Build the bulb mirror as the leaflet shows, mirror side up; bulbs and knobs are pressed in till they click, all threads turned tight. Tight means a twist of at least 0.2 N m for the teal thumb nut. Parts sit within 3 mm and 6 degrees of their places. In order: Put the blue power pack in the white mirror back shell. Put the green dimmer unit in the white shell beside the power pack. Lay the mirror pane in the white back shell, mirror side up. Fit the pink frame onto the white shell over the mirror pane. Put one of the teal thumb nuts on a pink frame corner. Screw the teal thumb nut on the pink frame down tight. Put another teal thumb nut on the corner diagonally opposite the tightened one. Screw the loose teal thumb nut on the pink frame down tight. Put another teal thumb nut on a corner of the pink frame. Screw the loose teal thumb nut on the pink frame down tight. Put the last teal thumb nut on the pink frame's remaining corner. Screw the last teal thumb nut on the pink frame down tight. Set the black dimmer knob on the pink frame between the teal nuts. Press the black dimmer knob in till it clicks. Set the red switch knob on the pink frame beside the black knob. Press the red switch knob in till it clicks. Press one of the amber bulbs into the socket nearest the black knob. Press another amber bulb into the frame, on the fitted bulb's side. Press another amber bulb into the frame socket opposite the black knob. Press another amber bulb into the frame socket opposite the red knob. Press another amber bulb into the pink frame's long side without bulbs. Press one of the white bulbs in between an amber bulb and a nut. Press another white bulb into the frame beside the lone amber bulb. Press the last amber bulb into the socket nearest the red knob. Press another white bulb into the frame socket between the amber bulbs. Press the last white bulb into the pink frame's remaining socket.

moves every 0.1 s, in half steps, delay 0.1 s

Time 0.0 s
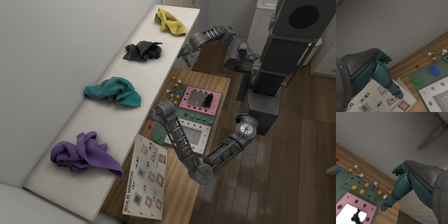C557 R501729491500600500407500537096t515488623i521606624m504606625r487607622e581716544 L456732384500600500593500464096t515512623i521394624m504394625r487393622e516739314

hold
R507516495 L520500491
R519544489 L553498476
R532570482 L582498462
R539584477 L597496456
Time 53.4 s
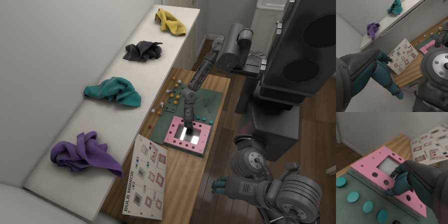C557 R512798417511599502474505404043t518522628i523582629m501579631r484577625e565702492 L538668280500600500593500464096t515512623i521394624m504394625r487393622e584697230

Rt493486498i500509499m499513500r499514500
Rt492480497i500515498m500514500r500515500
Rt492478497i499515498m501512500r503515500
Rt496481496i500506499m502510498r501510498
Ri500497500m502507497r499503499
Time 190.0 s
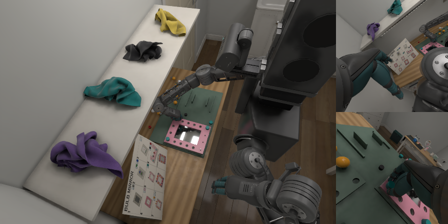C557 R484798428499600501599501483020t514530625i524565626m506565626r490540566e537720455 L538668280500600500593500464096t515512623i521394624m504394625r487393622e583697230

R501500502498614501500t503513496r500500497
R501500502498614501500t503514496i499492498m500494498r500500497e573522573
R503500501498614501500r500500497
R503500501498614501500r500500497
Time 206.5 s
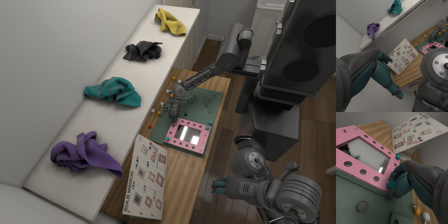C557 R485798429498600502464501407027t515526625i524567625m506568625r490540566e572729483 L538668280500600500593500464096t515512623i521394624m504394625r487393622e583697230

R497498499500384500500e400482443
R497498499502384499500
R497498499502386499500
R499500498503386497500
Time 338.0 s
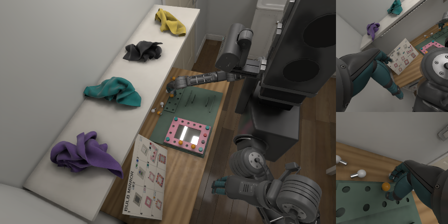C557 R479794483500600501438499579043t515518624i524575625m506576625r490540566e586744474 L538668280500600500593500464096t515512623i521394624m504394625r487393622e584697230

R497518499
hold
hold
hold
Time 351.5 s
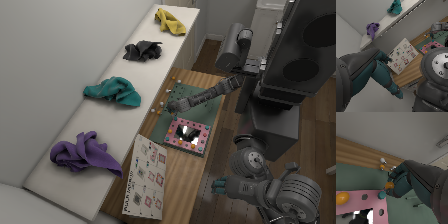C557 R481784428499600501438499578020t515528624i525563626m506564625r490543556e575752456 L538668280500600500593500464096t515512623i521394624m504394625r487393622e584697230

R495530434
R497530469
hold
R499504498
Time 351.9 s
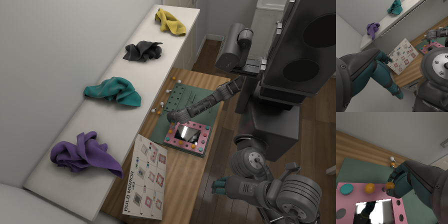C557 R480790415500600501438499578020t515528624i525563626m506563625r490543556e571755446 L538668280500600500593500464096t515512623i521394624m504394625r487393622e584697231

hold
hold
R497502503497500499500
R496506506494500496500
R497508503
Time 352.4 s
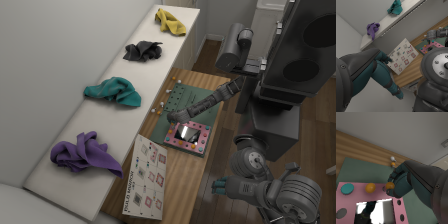C557 R480790415500600501438499578020t515528624i525563626m506563625r490543556e571755446 L538668280500600500593500464096t515512623i521394624m504394625r487393622e584697231

R498508501
R500510500
R500510500
R502512499
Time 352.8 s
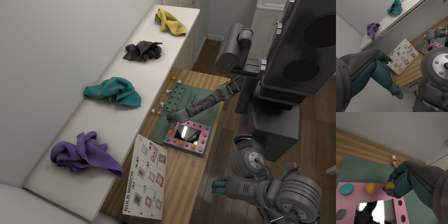C557 R479792416501600499438502578020t515528624i525563626m506564625r490543556e571755445 L538668280500600500593500464096t515512623i521394624m504394625r487393622e584697231

R502512499
R500510500
R500508500
R500506500
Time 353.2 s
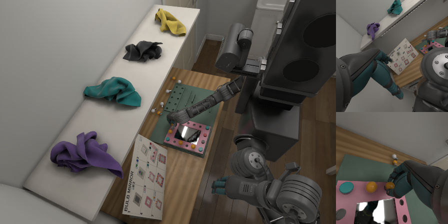C557 R479794416501600499438502578020t515528624i525563626m506563625r490543556e572755445 L538668280500600500593500464096t515512623i521394624m504394625r487393622e584697231

hold
hold
R500508500t502515496i497490497
R500516500t503517496
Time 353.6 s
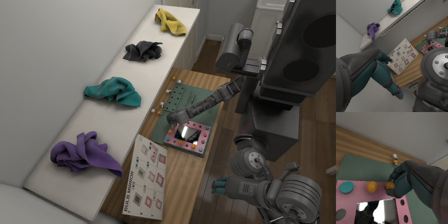C557 R479795416501600499438502578020t515528624i525563625m506563625r490543556e572755445 L538668280500600500593500464096t515512623i521394624m504394625r487393622e584697231

R501522502t503517495
R503526501
R505526502t502518495i499491497m500494498
R507522502
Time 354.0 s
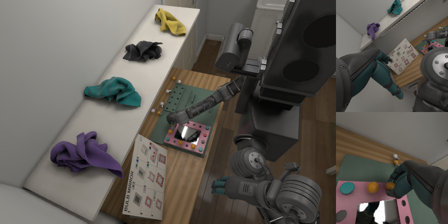C557 R479796415501600498438502578021t515527624i523562625m506562624r490543556e572755445 L538668280500600500593500464096t515512623i521394624m504394625r487393622e584697231

R507508502
R505496502
R503494501
hold
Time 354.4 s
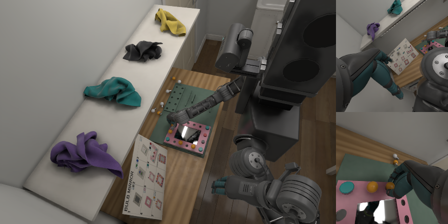C557 R479795415501600498438502578020t515527624i523562625m506562624r490543556e572755445 L538668280500600500593500464096t515512623i521394624m504394625r487393622e584697231

hold
Rt501513497i499493498m500495498
Rt500504499i500498499m500498499
Rt500499500i500501500m500501500
Rt500497500i500503500m500503500
Rt500496500i500505500m500505500
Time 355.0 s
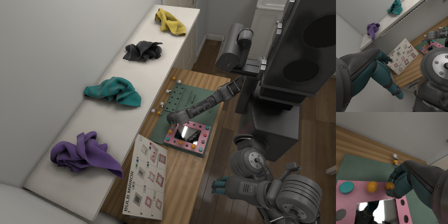C557 R479795416501600499438502578023t515526624i524564625m506564625r490543556e572755445 L538668280500600500593500464096t515512623i521394624m504394625r487393622e584697230

Rt500490500i500512500m500511501r500498504
Rt500493500i500510500r500497506
Rt500496500i500506500r500498508
hold
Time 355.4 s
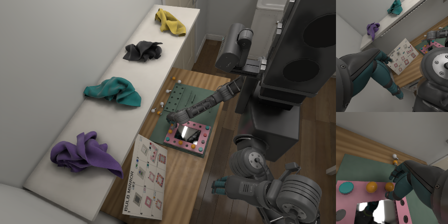C557 R479795416501600499438502578042t515518624i524575625m506574625r490540560e572755445 L538668280500600500593500464096t515512623i521394624m504394625r487393622e584697231

Rt500501500r500500504
hold
hold
R500494500
R501472502
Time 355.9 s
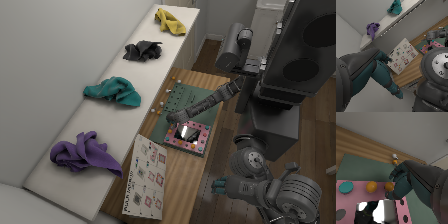C557 R479795416501600499438502578042t515518624i524575625m506575626r490540566e572755445 L538668280500600500593500464096t515512623i521394624m504394625r487393622e584697231

R500452511500504500500e490492512
R503456548503518503500e497492522
R505474590507532508500e511494530
R510490616508542510500e522496532
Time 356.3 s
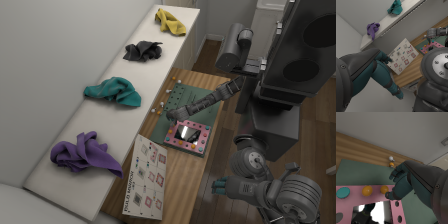C557 R479787420500600499442501581042t515518624i524575625m506575626r490540566e571754447 L538668280500600500593500464096t515512623i521394624m504394625r487393622e584697231

R510498626509546512500e522496532
R509500631509546514500e522496530
R510500633507546514500e519494529
R509500631505548515500e516494526
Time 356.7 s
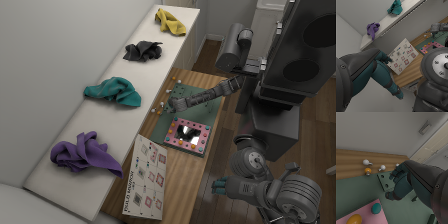C557 R481786446492600506471492595042t515518624i524575625m506575626r490540566e576753454 L538668280500600500593500464096t515512623i521394624m504394625r487393622e584697230

R509502631505548515500e510492522
R511502630505546515500e508492521
R512502632504546518500e505490519
R509508631502546518500e499490515
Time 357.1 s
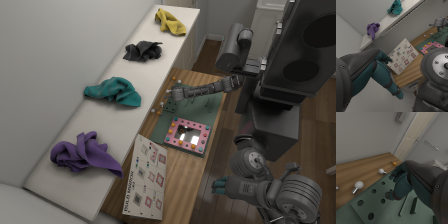C557 R483786474485598514506487599042t515518624i524575625m506575626r490540566e578752459 L538668280500600500593500464096t515512623i521394624m504394625r487393622e584697230

R508516629502546518500e492490513
R508528627501544521500e487490511
R509538624501542521500e482488509
R509544620500540519500e475484507
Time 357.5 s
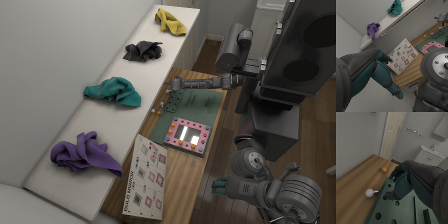C557 R485789502477595521539490591042t515518624i524575625m506575626r490540566e577750462 L538668280500600500593500464096t515512623i521394624m504394625r487393622e584697230

R508546610499538520500e467480508
R507538589499530515500
R504528564500522511500
R502516533500512506500
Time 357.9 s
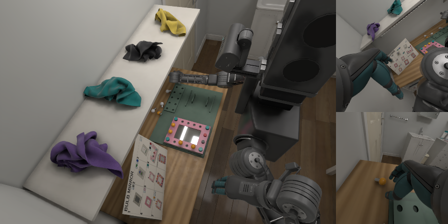C557 R487798525471592527563497577042t515518624i524575625m506575626r490540566e571746464 L538668280500600500593500464096t515512623i521394624m504394625r487393622e584697230

hold
hold
hold
R491510512
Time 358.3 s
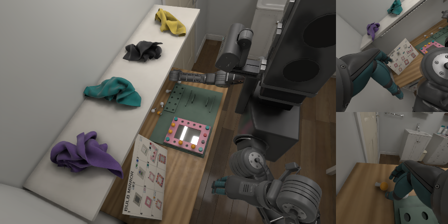C557 R487800529470591528567499574042t515518624i524575625m506575626r490540566e568744464 L538668280500600500593500464096t515512623i521394624m504394625r487393622e584697231

R485520523
R483524523
R488524515
hold
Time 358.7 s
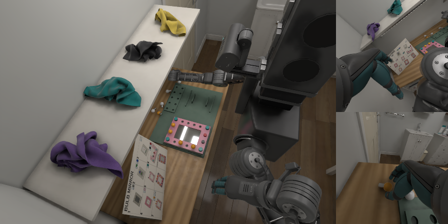C557 R484803533470591528567499574042t515518624i524575625m506575626r490540566e563741464 L538668280500600500593500464096t515512623i521394624m504394625r487393622e584697231

R498504501
hold
hold
Rt500505500i500495500m501495500
hold
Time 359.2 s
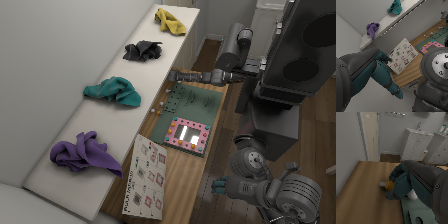C557 R484805534470591528567499574042t515518624i524575625m506575626r490540566e561740463 L538668280500600500593500464096t515512623i521394624m504394625r487393622e584697231

Rt500505500i500495500m500494500
Rt500504500i500495500m500494500
Rt500504500i500495500m500494500
Rt500504500i500495500m500494500
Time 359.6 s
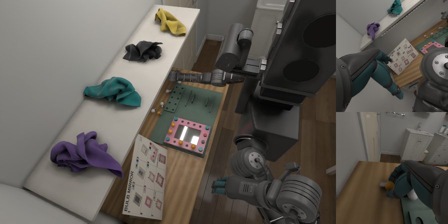C557 R484805534470591528567499574029t515524624i524569625m506568626r490540566e561740463 L538668280500600500593500464096t515512623i521394624m504394625r487393622e584697231

Rt500505500i500495500m500494500
Rt499500500i500494500m500499500
Rt500504499i499498500m500497499
Rt501511497i499497498m500495497r500501498
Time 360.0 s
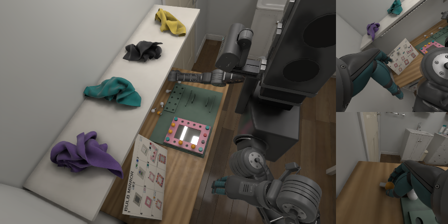C557 R484805534470591528567499574023t515525625i524564626m507564626r490540566e561740463 L538668280500600500593500464096t515512623i521394624m504394625r487393622e584697231

Rt502515496i499496498m499494497r500500497
Rt501512497i499496498m499495498r500500497
R499496498500498500500r500500497
R501474491502496499500t500510498m500495498r500500497
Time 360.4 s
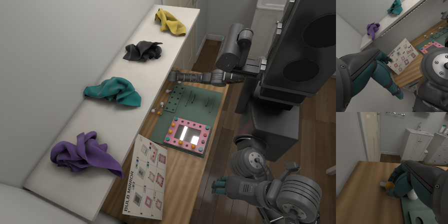C557 R484805534470591528567499574022t515527624i524564625m506563625r490540563e561740463 L538668280500600500593500464096t515512623i521394624m504394625r487393622e584697231

R504452477504490494500r500500497
R512446440511478483500
R518450402516464473500t500512497i500495499r500501497
R522456379517456466500t500513497i500494499m500494498e571532502
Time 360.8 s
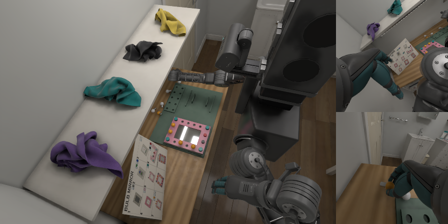C557 R485797528472591530560493579022t515527624i523564625m506563625r490540559e569744464 L538668280500600500593500464096t515512623i521394624m504394625r487393622e584697231

R523456377517454464500t501515496m500493498r500501498e560520508
R525462374516452462500i499494498r500501499e550512508
R525472370515450460500m500493497
R524486368512450457500r500501499
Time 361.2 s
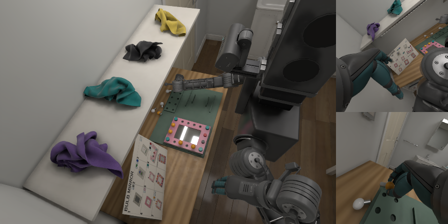C557 R490788502485593534527470592021t515527624i524564625m506563626r490542557e582749465 L538668280500600500593500464096t515512623i521394624m504394625r487393622e584697230

R524494368510450456500
R524500366508450457500e508504497
R526502365506450457500
R526502367505450456500
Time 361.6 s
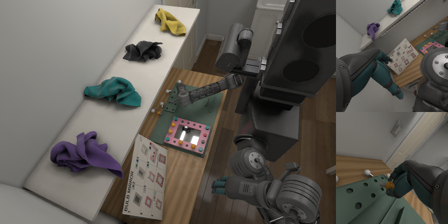C557 R496786474500592539483461591021t515527624i524564625m506563625r490543556e586751464 L538668280500600500593500464096t515512623i521394624m504394625r487393622e584697230

R526502365503450454500
R524502368500450453500
R522500368496452455500e489526440
R523500370494454455500e505542409
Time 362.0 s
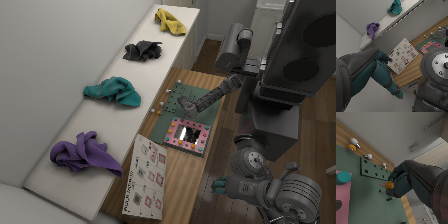C557 R502786446515588545441472575021t515527624i524564625m506563625r490543556e583753460 L538668280500600500593500464096t515512623i521394624m504394625r487393622e584697230

R523506377495458457500e514542397
R515518414497470467500e509526426
R508526452498484482500
R504522482497494492500
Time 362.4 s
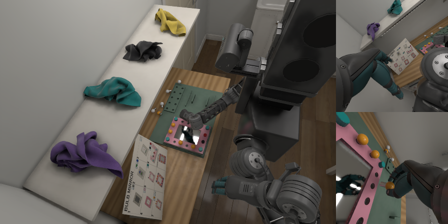C557 R507787422527583548417495555021t515527624i524564625m506563625r490543556e585760442 L538668280500600500593500464096t515512623i521394624m504394625r487393622e584697230

hold
hold
R501500502500500500500
hold
R500504500497498497500
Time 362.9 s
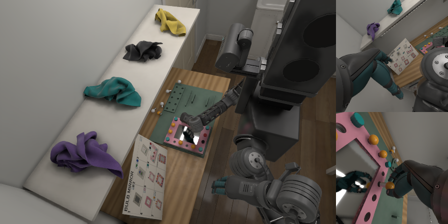C557 R507790420528583548415499553021t515527624i524564625m506563625r490543556e585761440 L538668280500600500593500464096t515512623i521394624m504394625r487393622e584697231

R498506501494496496500
R498506501
R498506501497500499500
R501506502
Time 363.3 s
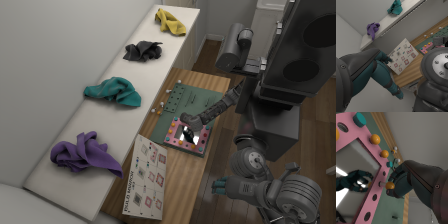C557 R507791420529584546414502551021t515527624i524564625m506563625r490543556e585761441 L538668280500600500593500464096t515512623i521394624m504394625r487393622e584697231

R504504505
R505502507
R502502506502500499500e510504492
R500504500505500496500e506506481
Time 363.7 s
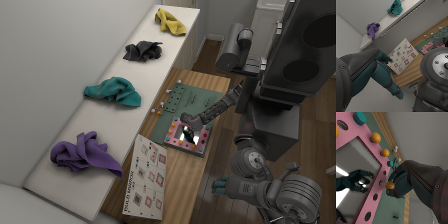C557 R508792421530584546414502551021t515527624i524564625m506563625r490543556e586761441 L538668280500600500593500464096t515512623i521394624m504394625r487393622e584697231

R499508496510500492500e496506476
R495508493517500489500e480500475
R494508489523500487500
R491508488525500487500
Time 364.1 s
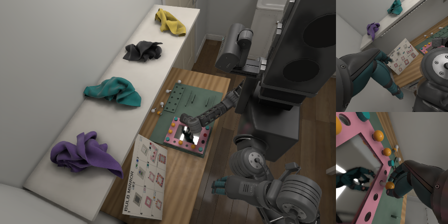C557 R507793421534579551414503552021t515527624i524564625m506563625r490543556e585762437 L538668280500600500593500464096t515512623i521394624m504394625r487393622e584697230

R493510488524500485500e473500461
R493508488522500485500e484502450
R496508489519500487500e491502452
R496504495512500493500e496500472
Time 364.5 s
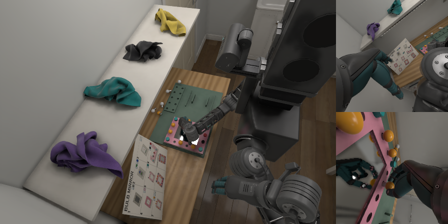C557 R506794419541566563415503552021t515527624i524564625m506563625r490543556e580761429 L538668280500600500593500464096t515512623i521394624m504394625r487393622e584697231

hold
R500500500
hold
R500502500t500518494i499492498m500492497
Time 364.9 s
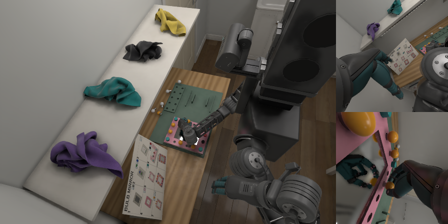C557 R506795418543560567415502553021t516527624i524564625m506563625r490543556e579761425 L538668280500600500593500464096t515512623i521394624m504394625r487393622e584697231

R500510500t501527490i498488496m499488495
R500518500t502528489i498487496
R500522500t502528490i498486496m499486494
R503524501t504528490i498487496r500501500
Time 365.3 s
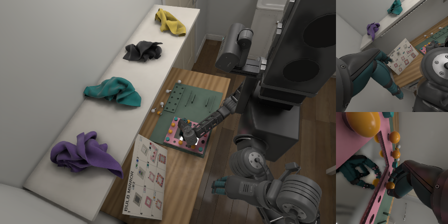C557 R505796418543560568415502553020t514528624i524564625m506563625r490543556e579761425 L538668280500600500593500464096t515512623i521394624m504394625r487393622e584697231

R504522501
R507518502
R507510502
R507502502
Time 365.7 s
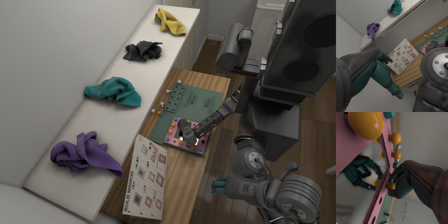C557 R505797418543560568415501553019t510528624i523561624m505563625r490543556e579761424 L538668280500600500593500464096t515512623i521394624m504394625r487393622e584697231

R507494502
R505488502
R503490501
Rt502527490i497486495
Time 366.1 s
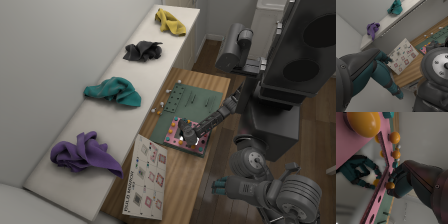C557 R506796418543560567415503552019t514529624i524563625m506563625r490543556e579761425 L538668280500600500593500464096t515512623i521394624m504394625r487393622e584697230

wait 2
Rt501514496i499493498m500492497
R501494502t501500500i501500500m500499500
Rt500498500i500502500m500502500
Rt499496500i499504500m500504500
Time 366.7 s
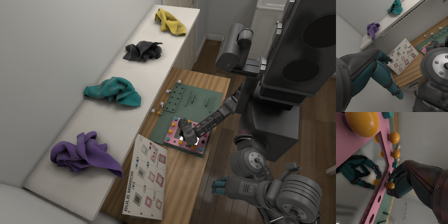C557 R506796418543560567415503552021t514528624i525564625m506564626r490543556e579761425 L538668280500600500593500464096t515512623i521394624m504394625r487393622e584697230

Rt499490500i500509500m500511500r500499502
Rt500491500i500512500m500510500r500499505
Rt501494500i499507500r500499505
Rt501498500r500499505
